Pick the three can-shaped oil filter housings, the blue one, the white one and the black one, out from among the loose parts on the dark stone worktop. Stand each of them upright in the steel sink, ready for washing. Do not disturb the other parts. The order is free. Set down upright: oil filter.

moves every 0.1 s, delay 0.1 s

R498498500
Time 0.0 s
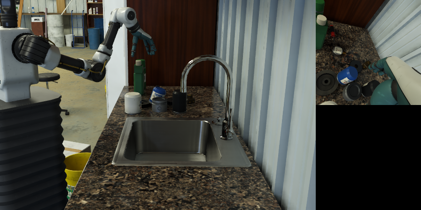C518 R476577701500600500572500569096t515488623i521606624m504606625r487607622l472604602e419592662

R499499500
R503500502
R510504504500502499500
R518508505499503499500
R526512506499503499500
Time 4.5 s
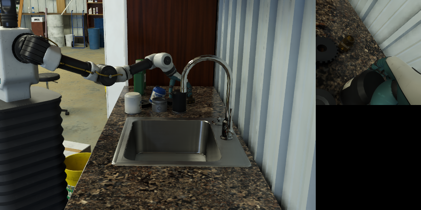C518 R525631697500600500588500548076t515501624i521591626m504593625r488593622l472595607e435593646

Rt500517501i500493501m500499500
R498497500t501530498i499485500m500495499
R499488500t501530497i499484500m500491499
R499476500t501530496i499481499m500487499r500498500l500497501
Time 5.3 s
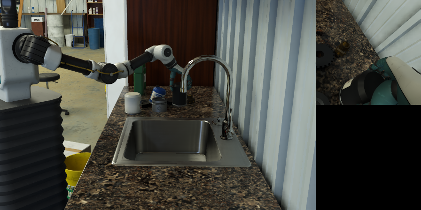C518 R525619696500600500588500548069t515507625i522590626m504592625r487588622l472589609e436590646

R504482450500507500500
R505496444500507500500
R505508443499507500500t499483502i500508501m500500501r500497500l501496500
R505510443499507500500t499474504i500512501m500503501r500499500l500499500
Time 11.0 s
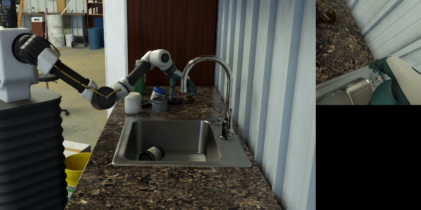C518 R524621653512599494581494559096t515488623i521606624m504606626r487607622l472604602e438611610

R488511487495482494500
R488511487495482494500
R488511487495482494500
R488512487495482494500
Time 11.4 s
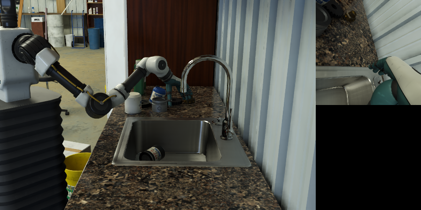C518 R521626647523597491562493578096t515488623i521606624m504606626r487607622l472605602e435615597

R488512487496482494500
R487511488496482494500
R487511489497482494500
R487512490497482494500
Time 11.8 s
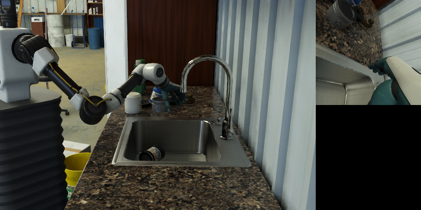C518 R516632642535593493535494593096t515488623i521606624m504606625r487607622l472605602e432615578

R488512490498482494500
R487511491499482494500
R487511491499482494500
R487512493500481493500
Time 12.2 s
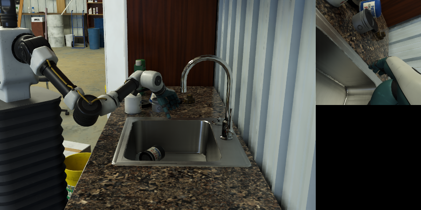C518 R511637638544590501509495599096t515488623i521606624m504606625r487607622l472605602e429609563

R488512494501481494500
R487511494502481494500
R487511495502481494500
R487512495501481494500
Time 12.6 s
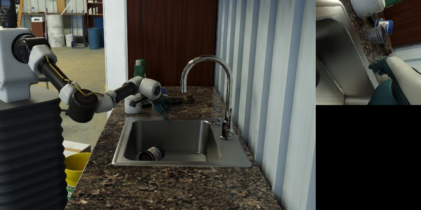C518 R507642636550585514485493599096t515488623i521606624m504606625r487607622l472605602e429603555

R488512495501481494500
R488511495502482494500
R488511495502481494500
R488511495502481494500
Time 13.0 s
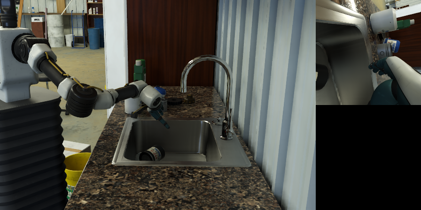C518 R502647634552580529459494591096t515488623i521606624m504606625r487607622l472605602e429596549

R488512496501481494500
R488512496501481494500
R488512496501481494500
R489512496502482494500
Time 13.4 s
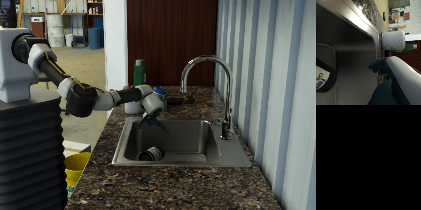C518 R498653633548575545435497576096t515488623i521606624m504606625r487607622l472605602e429596549

R491516496501483495500
R494521497500486496500
R496523499500491497500
R498520501500495498500
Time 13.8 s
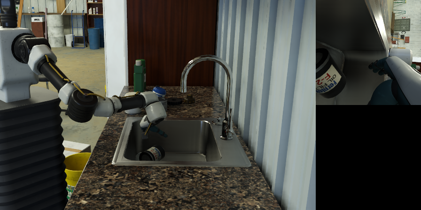C518 R494661631542571556420501560096t515488623i521606624m504606625r487607622l472605602e428602554

R498511501
hold
hold
hold
hold
